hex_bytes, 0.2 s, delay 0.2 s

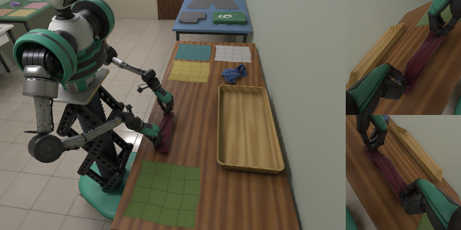R -128 864 792, 1 100 1, 97 -1 24, 0, tips 15 48 121, 20 59 125, 4 56 124, -13 53 122, -27 55 110. L -74 860 1011, 0 100 0, -83 0 56, 0, tips 14 -47 122, 21 -55 125, 4 -56 125, -13 -51 122, -28 -53 110. Base. Camera 1680, -2 66 75, 100 3 0

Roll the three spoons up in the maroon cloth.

8177CE82E7EB802829FFF80080080080080080080080080080080080080080080081C8358288237FE7D5FFF800800800800800800800800800800800800800800800800800800
